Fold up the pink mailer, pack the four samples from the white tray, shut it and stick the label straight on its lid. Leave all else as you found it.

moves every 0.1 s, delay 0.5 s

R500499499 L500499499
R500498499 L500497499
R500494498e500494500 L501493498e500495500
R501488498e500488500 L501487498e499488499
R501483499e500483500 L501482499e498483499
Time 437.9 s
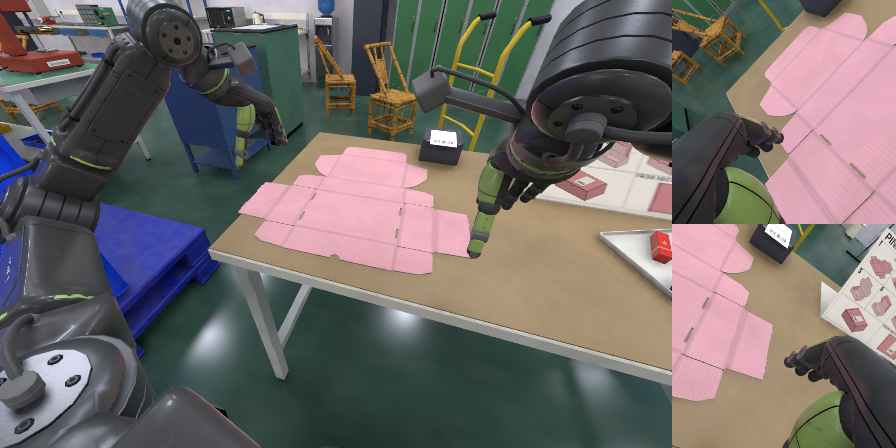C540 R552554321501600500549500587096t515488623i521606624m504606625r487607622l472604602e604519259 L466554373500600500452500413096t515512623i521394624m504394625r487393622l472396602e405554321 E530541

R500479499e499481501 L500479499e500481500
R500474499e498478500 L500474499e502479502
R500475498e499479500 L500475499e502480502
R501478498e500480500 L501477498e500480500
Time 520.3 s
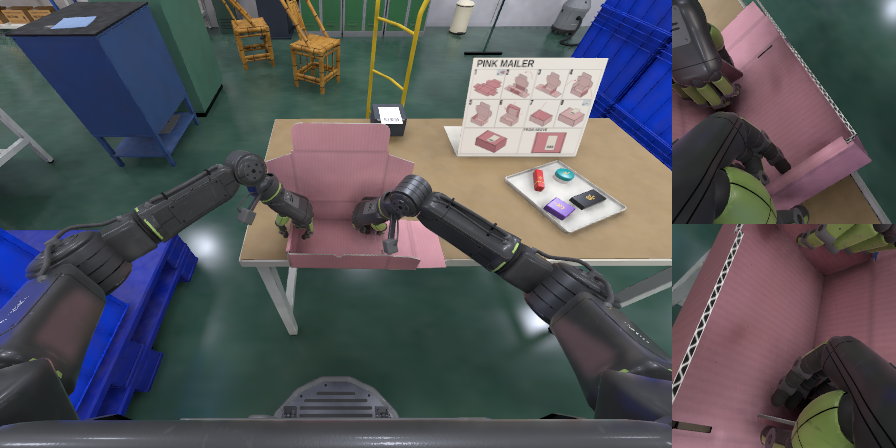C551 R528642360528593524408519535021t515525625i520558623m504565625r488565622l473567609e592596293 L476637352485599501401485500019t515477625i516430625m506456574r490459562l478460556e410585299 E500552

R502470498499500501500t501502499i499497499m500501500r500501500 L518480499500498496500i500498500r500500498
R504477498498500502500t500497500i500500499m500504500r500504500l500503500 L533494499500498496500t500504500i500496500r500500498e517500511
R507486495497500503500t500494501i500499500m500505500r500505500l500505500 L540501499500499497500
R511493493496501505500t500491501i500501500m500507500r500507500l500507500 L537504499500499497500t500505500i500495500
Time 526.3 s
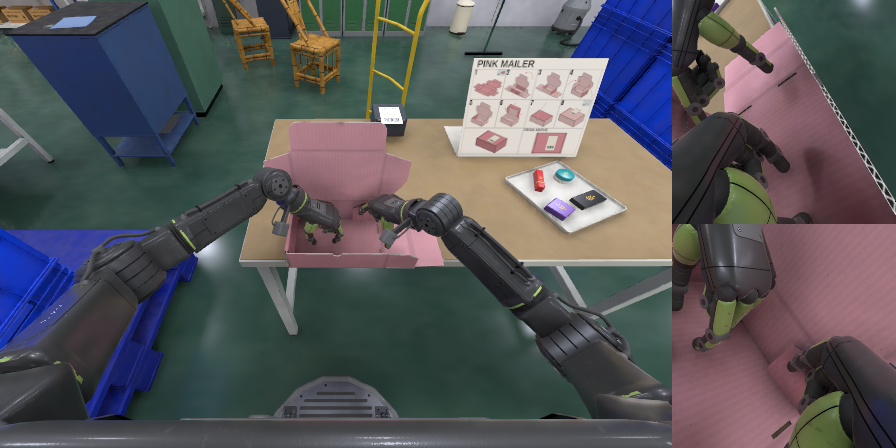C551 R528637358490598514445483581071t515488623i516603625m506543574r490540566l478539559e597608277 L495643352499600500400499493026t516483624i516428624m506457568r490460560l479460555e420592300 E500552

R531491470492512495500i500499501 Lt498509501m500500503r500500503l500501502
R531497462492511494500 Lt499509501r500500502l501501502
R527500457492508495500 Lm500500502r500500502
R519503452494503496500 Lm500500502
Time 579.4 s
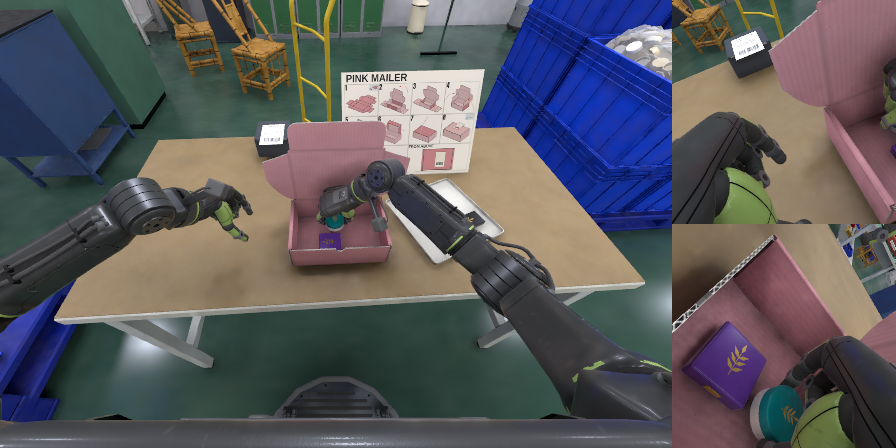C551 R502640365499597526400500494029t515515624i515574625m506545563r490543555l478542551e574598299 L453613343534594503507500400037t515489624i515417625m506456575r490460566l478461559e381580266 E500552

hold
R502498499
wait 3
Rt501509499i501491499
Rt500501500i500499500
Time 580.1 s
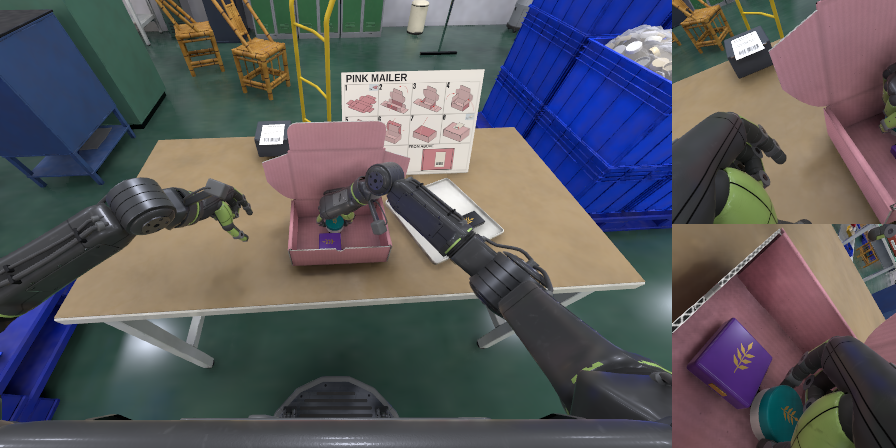C551 R503642365499597526400500494029t515515624i515574625m506545563r490543555l478542551e574599299 L453613343534594503507500400037t515489624i515417625m506456575r490460566l478461559e381580266 E500552

Rt500498500i500502500
Rt500496500i500504500
Rt500496500i500504500
hold
Rt500499500i500503500m500499504r500499502l500499501
Rt500501500m500499506r500498506l500499503
Rm500500507r500498504l500499503
Rm500500506r500499507l501499506
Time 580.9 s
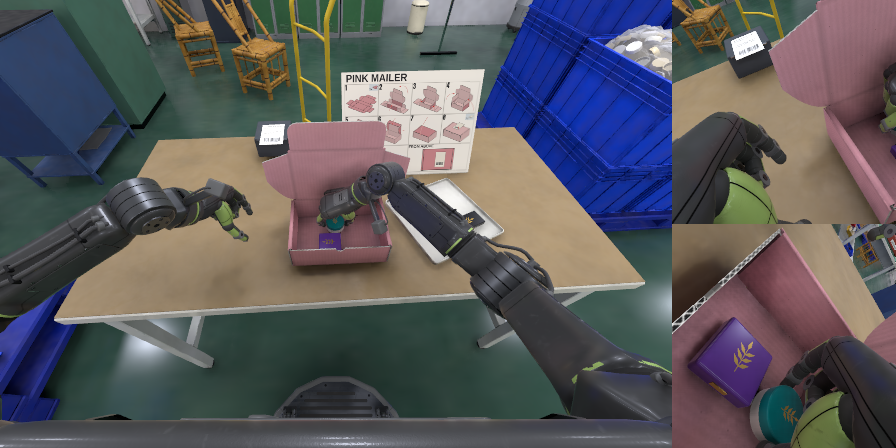C551 R503642365499597526400500494034t515512624i515578625m506545563r490543555l478542551e574599299 L453613343534594503507500400037t515489624i515417625m506456575r490460566l478461559e381580266 E500552

Rm500500505r500499505
Rm500500504r500499505l501499504
Rr500500502
R501496499r500500501
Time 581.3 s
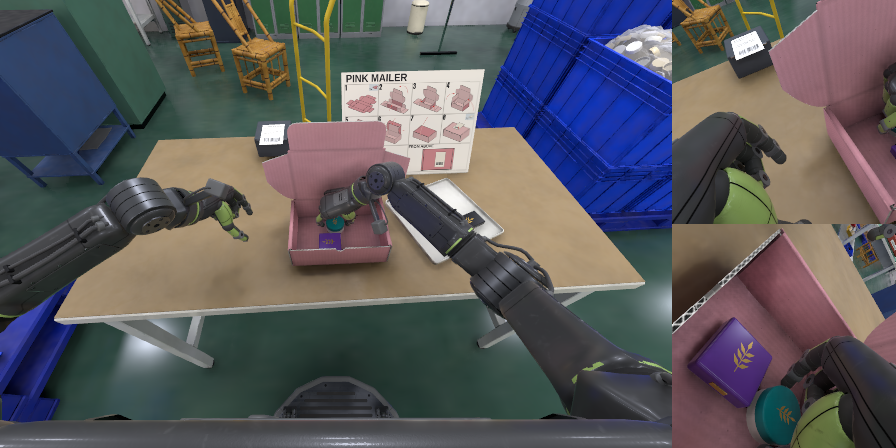C551 R503642365499597526400500494037t515511624i515581625m506544566r490542558l478541552e574599299 L453613343534594503507500400037t515489624i515417625m506456575r490460566l478461559e381580266 E500552

R501489499l500500501
R501484499
R501484499
R501476499
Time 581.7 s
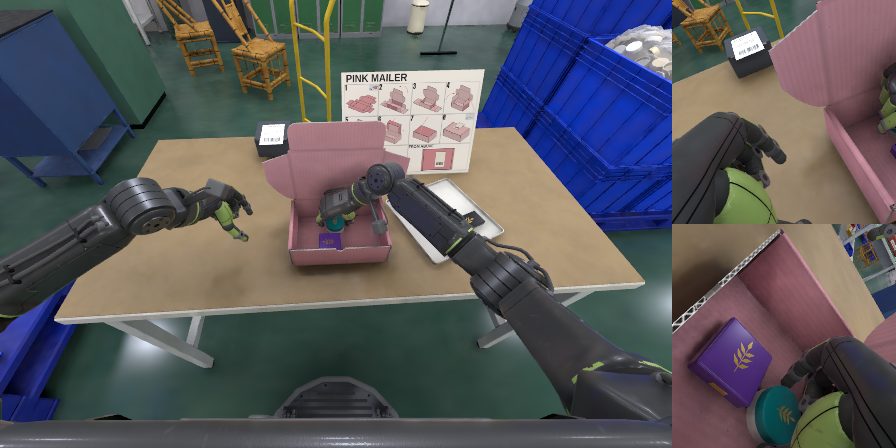C551 R503642365499597526400500494036t515511624i515581625m506544573r490540565l479540558e574599299 L453613343534594503507500400037t515489624i515417625m506456575r490460566l478461559e381580266 E500552

R501460499
R508454498
R521459495
R535472492
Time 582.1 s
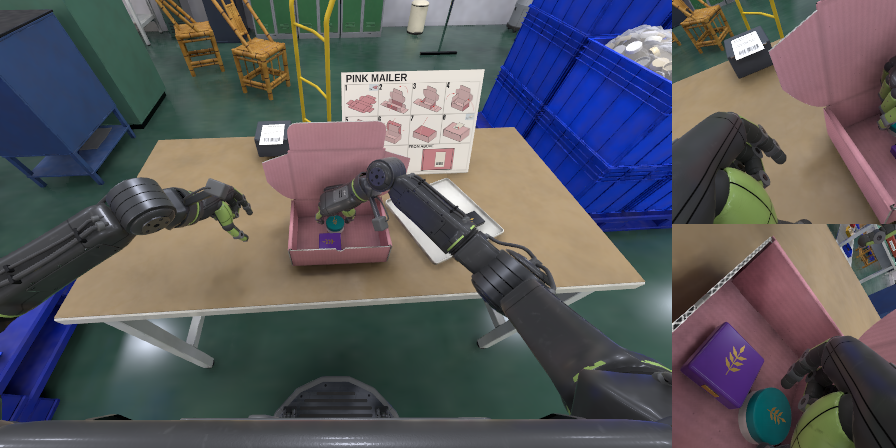C551 R503637365499597526400500494036t515511624i515581625m506544574r490540566l479539560e574597300 L453613343534594503507500400037t515489624i515417625m506456575r490460566l478461559e381580266 E500552

R546486491
R551496489
R552498489e538497481
R552498490499501500500t500501500
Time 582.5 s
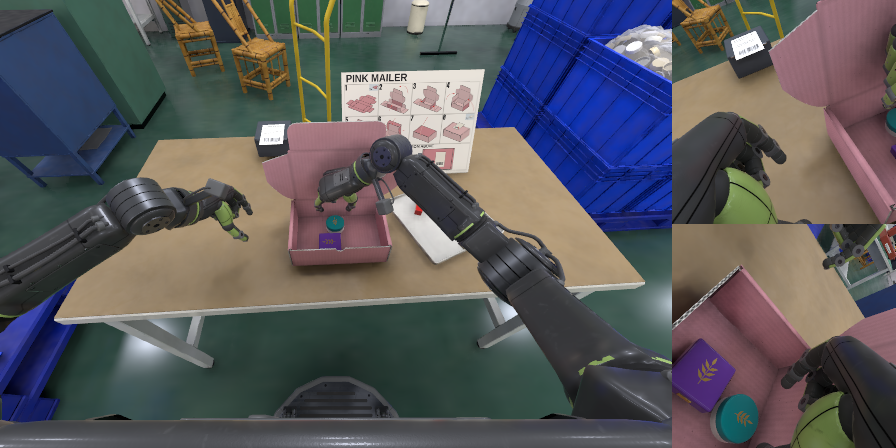C551 R504623365499596526400500494036t515511624i515581625m506544574r490540566l479539560e577593302 L453613343534594503507500400037t515489624i515417625m506456575r490460566l478461559e381580266 E500552

R553498493499502500500
R552499497500504500500t500503500i500497500
R551499503500508500500t500509499i500491499m500500498r500500498l500500498
R547500513500511500500t500502500i500498500m500499500r499500500l501500500
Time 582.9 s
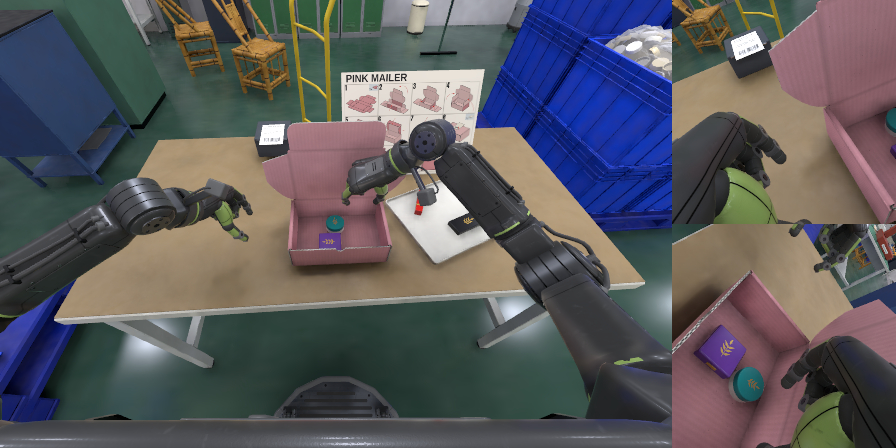C551 R522616361499596526400500495036t515511624i515581625m506544574r490540566l479539560e591591298 L453613343534594503507500400037t515489624i515417625m506456575r490460566l478461559e381580266 E500552

R540501526500513500500t500508499i500493499m500500499r500500499l500500499
R528502538499513499500t500501500i500499500m500500501r500500501l500500501
R515503546500513499500t500507499i500492499m500500499r500500499l500500499
R506507546500511499500t500499501i500502501m500500501r500500501l500500501
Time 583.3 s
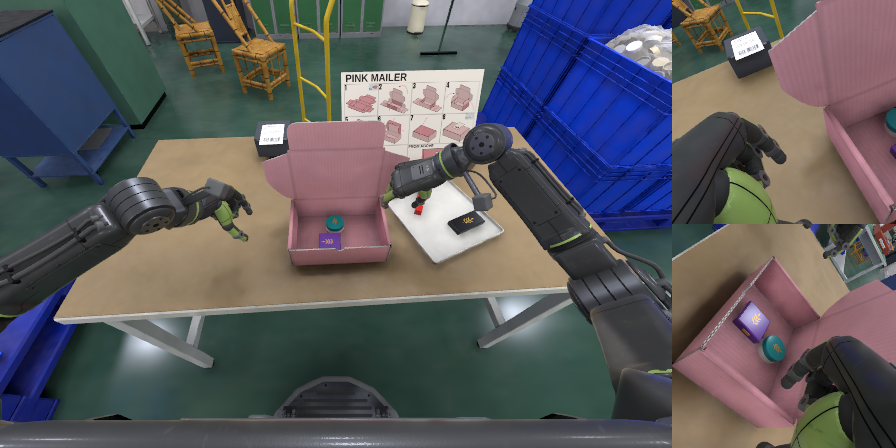C551 R547615358500597526400500500034t515513624i515580625m506544574r490540566l479539560e608588287 L452613343534594503507500400037t515489624i515417625m506456575r490460566l478461559e380580266 E500552

R502514540500509499500t500498501
R500518528501507500500
R500520512
R500516502
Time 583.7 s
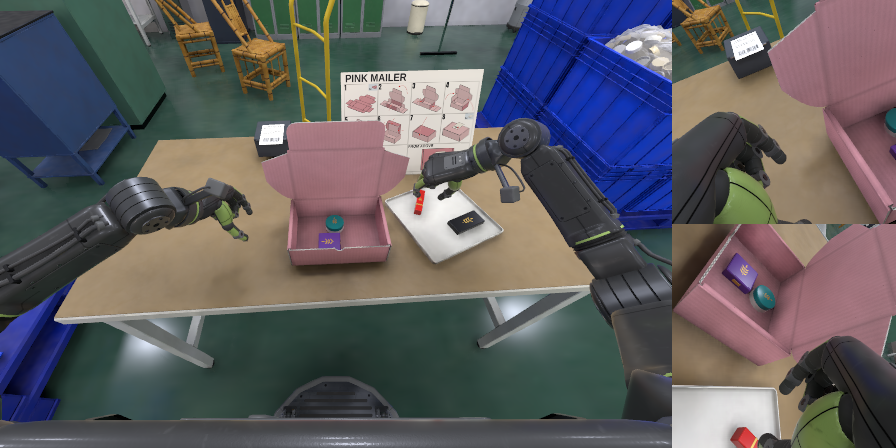C551 R562616369504597525401500516024t515520624i515573625m506544573r490540565l479539559e607586289 L452613343534594503507500400037t515489624i515417625m506456575r490460566l478461559e380580266 E500552

R500507499501500499500
R500500499
hold
hold
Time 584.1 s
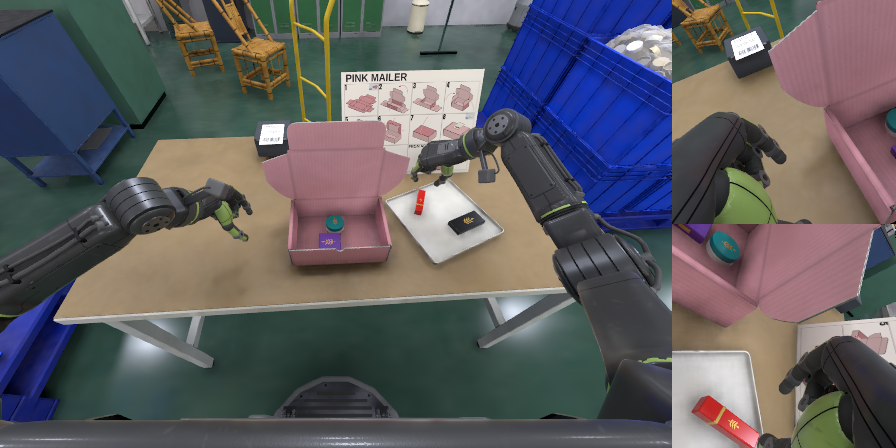C551 R565622386507597524405500530025t515519624i515575626m506544574r490540566l478539560e598584298 L452613343534594503507500400037t515489624i515417625m506456575r490460566l478461559e381580266 E500552

hold
R500499499
R499499499
hold
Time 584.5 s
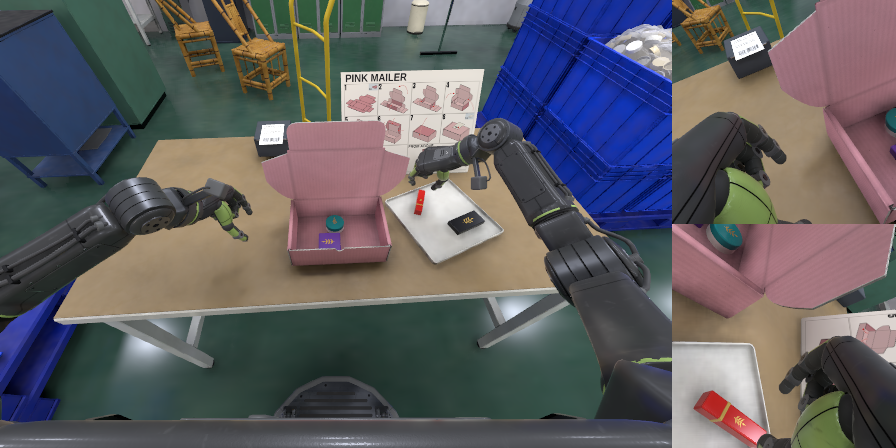C551 R565626387508597525405500531026t515519625i515575626m506544574r490540566l478539560e596586298 L452613343534594503507500400037t515489624i515417625m506456575r490460566l478461559e380580266 E500552

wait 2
R501506497
R502513496
R503519496500499500500
R503521497t500502500i500498500
R502520497t500501500
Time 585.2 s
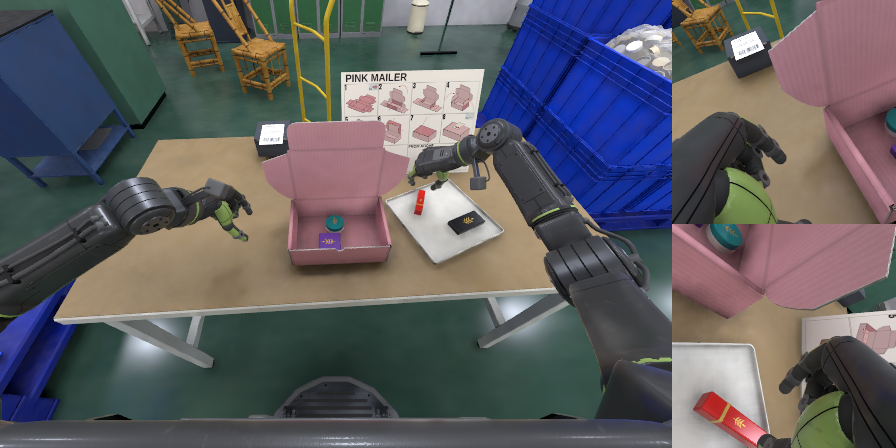C551 R564626387508597525405500531026t515519625i515575626m506544574r490540566l478539560e596586298 L452613343534594503507500400037t515489624i515417625m506456575r490460566l478461559e380580266 E500552

R500517498t500502500
R500514499t500501500
R500510499
R500505499
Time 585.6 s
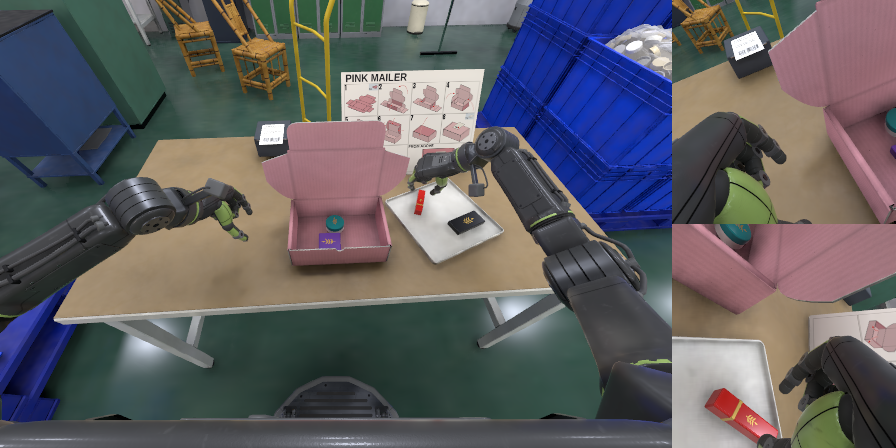C551 R565632386508597525405500530026t515519625i515575626m506544574r490540566l478539560e596588297 L452613343534594503507500400037t515489624i515417625m506456575r490460566l478461559e380580266 E500552

R500501499
hold
Rt500506500i500493500
Rt500512500i500487500
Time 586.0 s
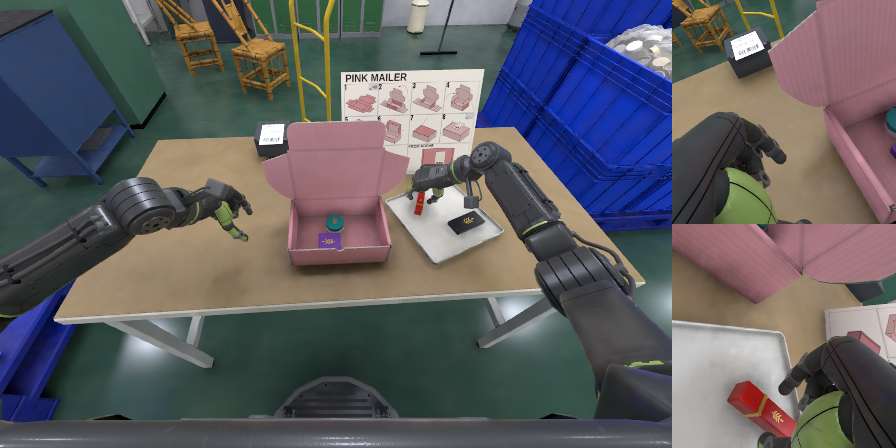C551 R565640386508597524404500530023t515520625i516573626m506544574r490540566l478539560e594590296 L452613343534594503507500400037t515489624i515417625m506456575r490460566l478461559e380580266 E500552

Rt500512500i500487500
Rt500504499i500496499
Rt500508497i501491497m500500498r500500498l501500498
Rt501515495i502485494m500500497r500500497
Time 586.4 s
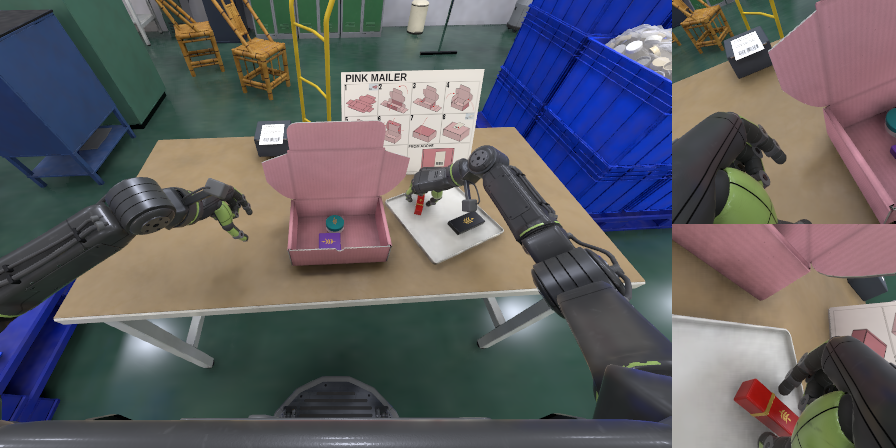C551 R565641386508597525405500530023t515521625i516573626m506544574r490540566l478539560e594591296 L452613343534594503507500400037t515489624i515417625m506456575r490460566l478461559e380580266 E500552

Rt502517495i503484495m500500497l501500497
Rm500500497r500500497
Rm500500497r500500497l501500497
Rm500500497r500500497
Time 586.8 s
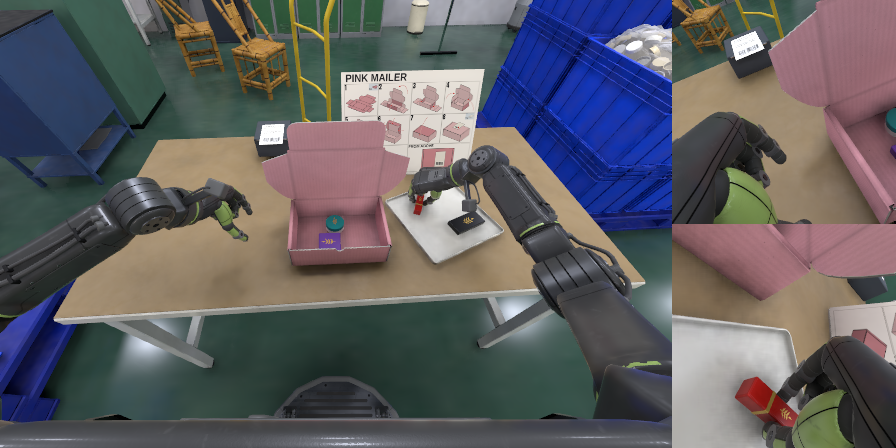C551 R565641386508597525405500530008t515530624i515563626m506544574r490540566l478539560e594591296 L452613343534594503507500400037t515489624i515417625m506456575r490460566l478461559e380580266 E500552

Rm500500497r500500497l500500498
Rm500500497r500501497l500500498
hold
Rm500500497r500501498l500501498
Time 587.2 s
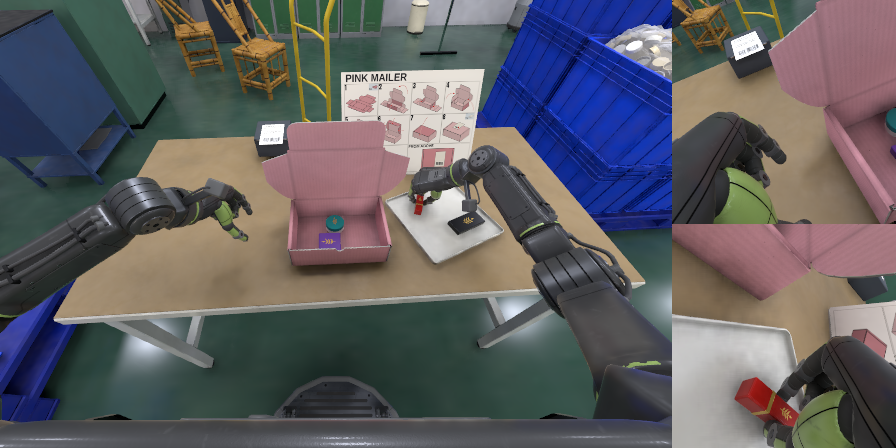C551 R565641386508597525405500530006t515532624i517561625m506544570r490540562l479539557e594591296 L452613343534594503507500400037t515489624i515417625m506456575r490460566l478461559e380580266 E500552

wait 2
R500487499m500501498r499501499l500501499
R500474499
R501463499
R500458497r500501499l500501499
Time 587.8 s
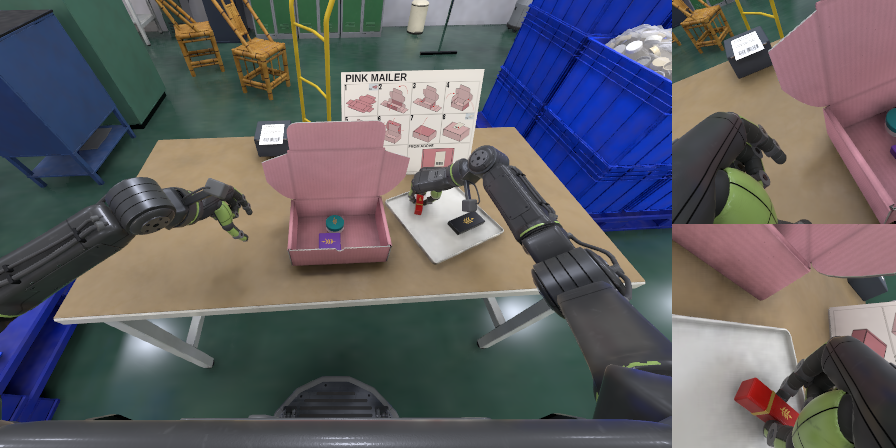C551 R565641386508597525405500530006t515532624i517561625m507544565r490541558l479540553e594591296 L452613343534594503507500400037t515489624i515417625m506456575r490460566l478461559e380580266 E500552

R499457488500497500500e515486498
R498461476500494500500
R496474462500492500500
R492487452499489501500
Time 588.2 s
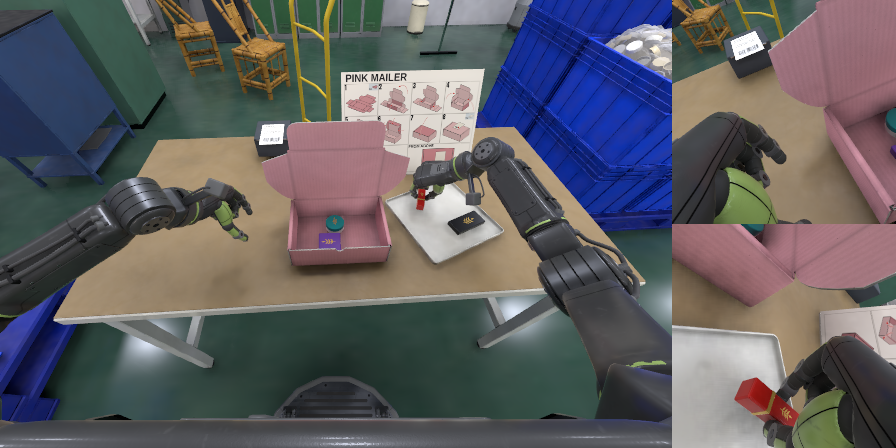C551 R565632386508597525405500530006t515532624i517561625m507545563r490542557l478541552e596588296 L452613343534594503507500400037t515489624i515417625m506456575r490460566l478461559e380580266 E500552

R482494451499487501500
R471496459499486500500
R459498472499487500500t503516495i501485494r500501500
R450499485499489501500
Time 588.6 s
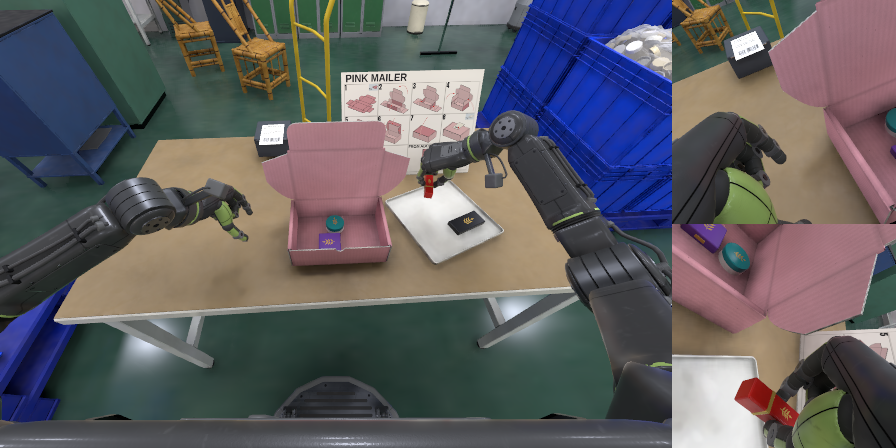C551 R565617379507596526403500524006t515532624i517561625m507545563r490542556l478542551e602585294 L452613343534594503507500400037t515489624i515417625m506456575r490460566l478461559e380580266 E500552

R446500494500492500500
R446500498500494500500
R447500500
R447500502
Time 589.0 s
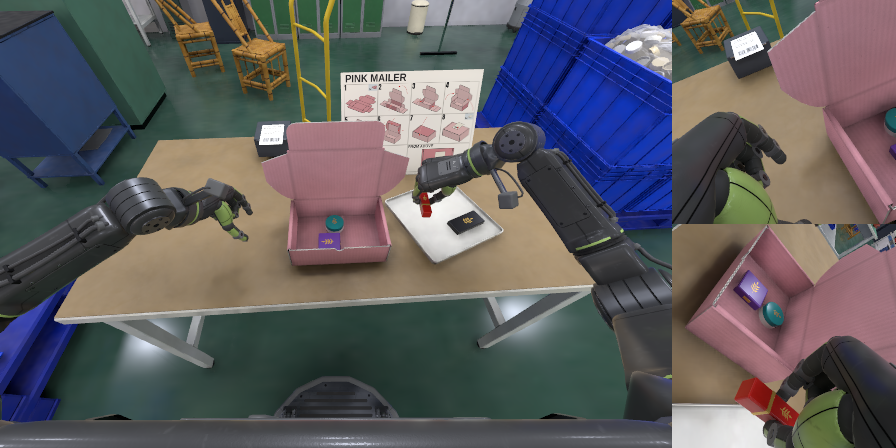C551 R552615360501597526400501503006t515532624i516561625m507545563r490542556l478542551e608588287 L452613343534594503507500400037t515489624i515417625m506456575r490460566l478461559e380580266 E500552

R447500503
R447500504
R447500504
R448501504
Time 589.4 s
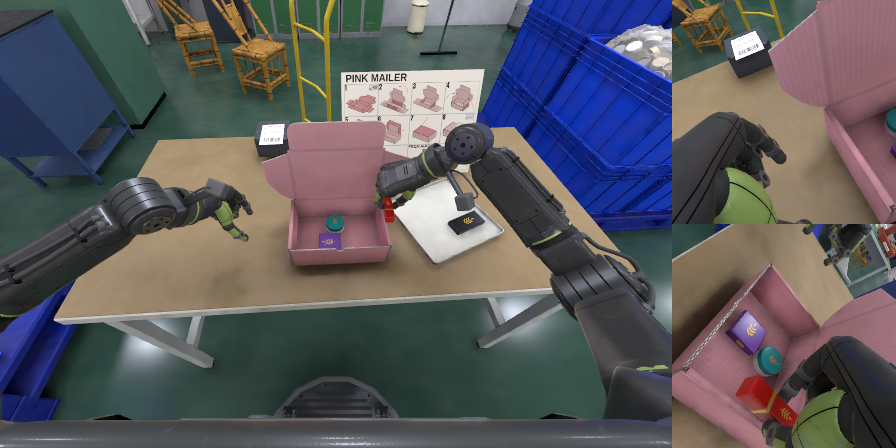C551 R531615358499597525400500494007t516531624i516561625m507545563r490543556l478542551e599590292 L452613343534594503507500400037t515489624i515417625m506456575r490460566l478461559e381580266 E500552

R452506503
R461513502
R477524501
R492532500
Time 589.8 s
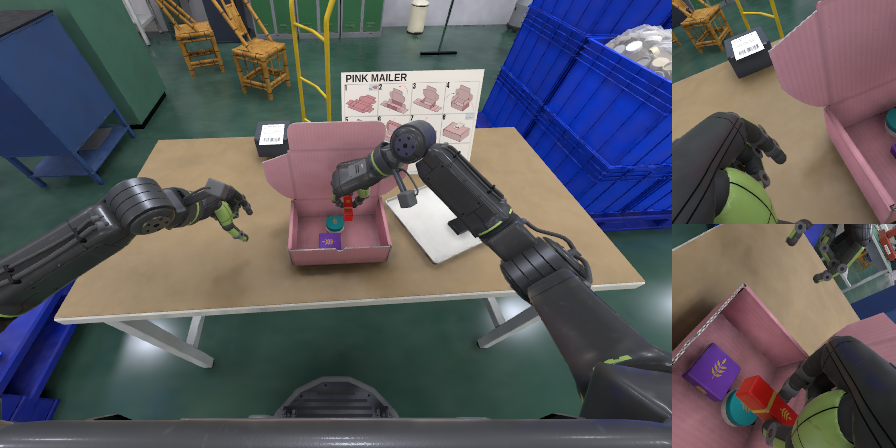C551 R508616360499597525400500494007t516531624i516561625m507545563r490543556l478542551e584591301 L452613343534594503507500400037t515489624i515417625m506456575r490460566l478461559e381580266 E500552

R500534499
R502532499
R501526499
R500519499
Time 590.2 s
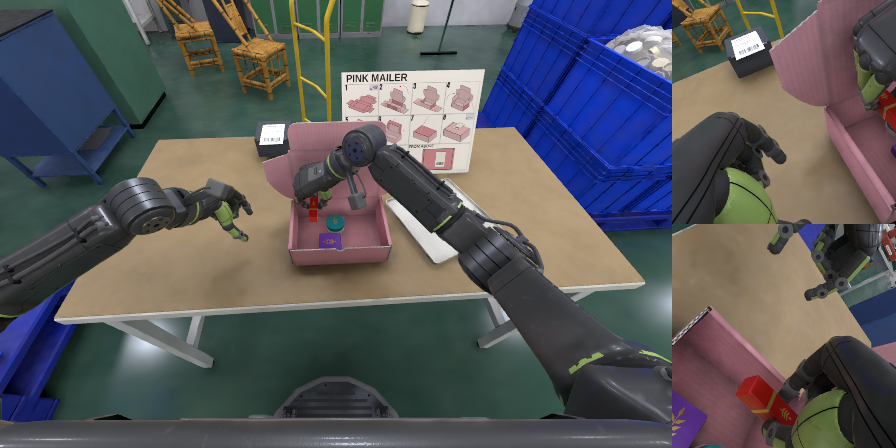C551 R488621362499597525400501494007t516531624i516561625m507545563r490543556l478542551e568591306 L453613343534594503507500400037t515489624i515417625m506456575r490460566l478461559e381580266 E500552

R501513499
R501510498
R501505499
Rt500516495
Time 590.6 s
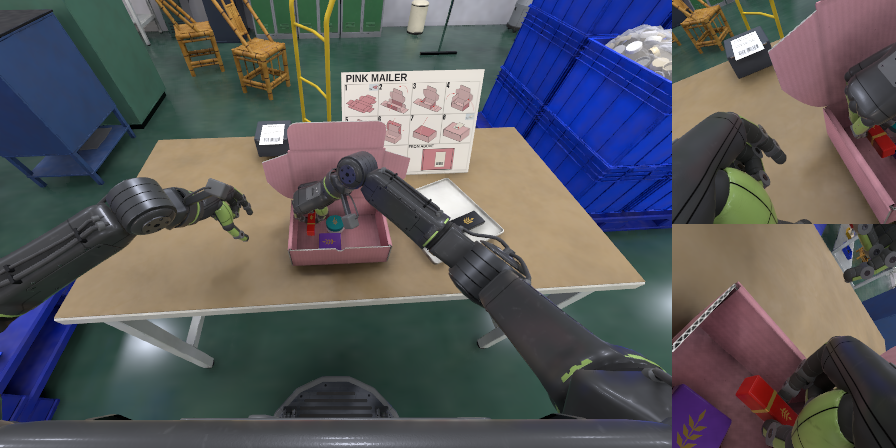C551 R487636362499597525400500494007t516531624i516561625m507545563r490543556l478542551e565596302 L453613343534594503507500400037t515489624i515417625m506456575r490460566l478461559e381580266 E500552

hold
hold
hold
hold
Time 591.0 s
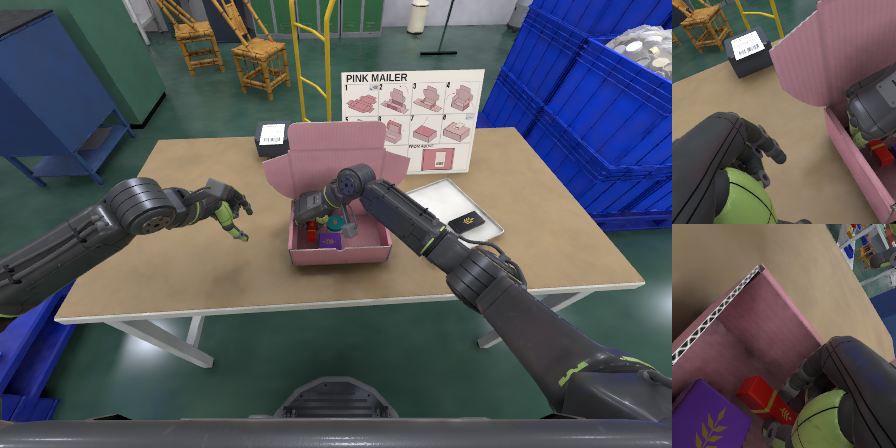C551 R487642362499597526400500494007t516531624i516561625m507545563r490543556l478542551e564599301 L453613343534594503507500400037t515489624i515417625m506456575r490460566l478461559e381580266 E500552

R502499499
hold
hold
hold
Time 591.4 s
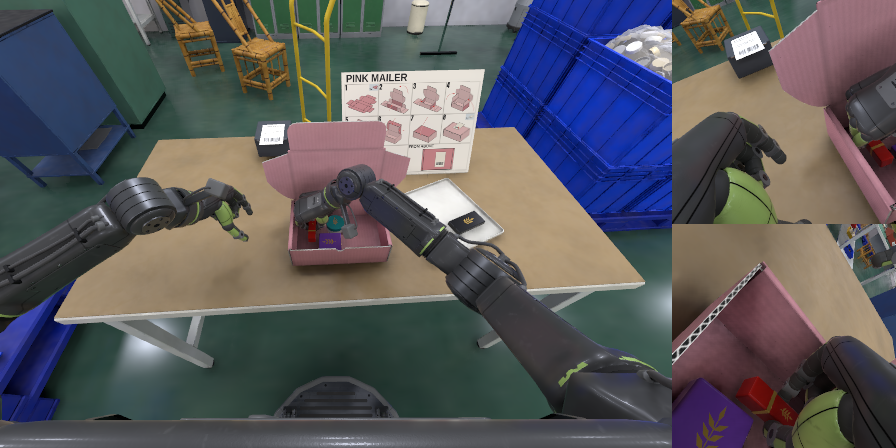C551 R487642362499597526400500494007t515531624i516561625m507545563r490543556l478542551e564599301 L453613343534594503507500400037t515489624i515417625m506456575r490460566l478461559e381580266 E500552

Rt501508498i501492498
Rt501500500i500499500
Rt500498500i500502500
Rt500496500i500504500
Rt500496500i500504500
Ri500503500m500500501
Rt500498500i500502500m500499505r500500503l500499501
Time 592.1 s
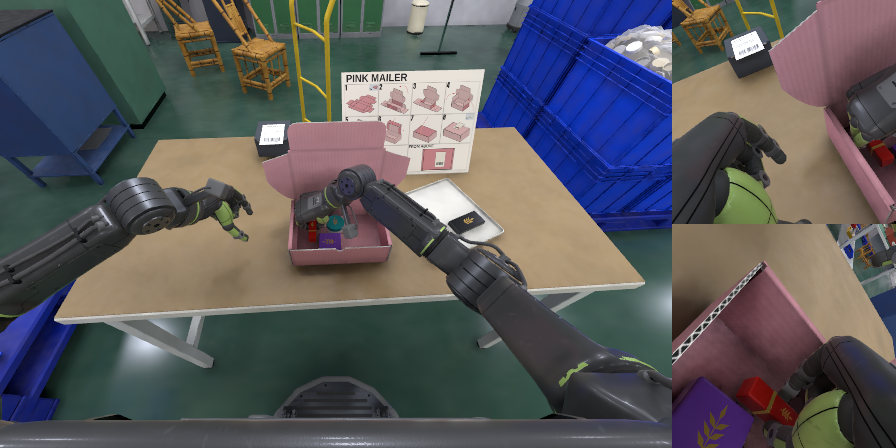C551 R487642362499597526400500494007t515531624i515561625m507545563r490543556l478542551e564599301 L453613343534594503507500400037t515489624i515417625m506456575r490460566l478461559e381580266 E500552

Ri500502500m500498507r500499504l501498505
Rm500498505l500498504
Rm500499503l500499502
Ri499501500m500500502r500500502l500500502
